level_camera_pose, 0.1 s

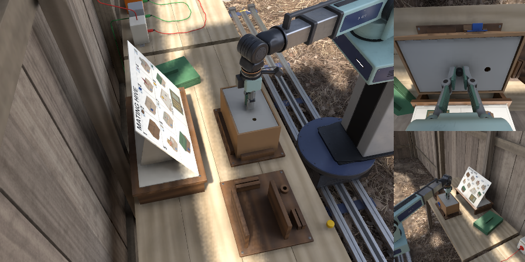R 127 830 846, 1 100 0, 20 0 -98, 15. Camera 987, -5 75 66, 100 7 0
R532708462501600500520500402015

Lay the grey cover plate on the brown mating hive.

R532708462501600500520500402028
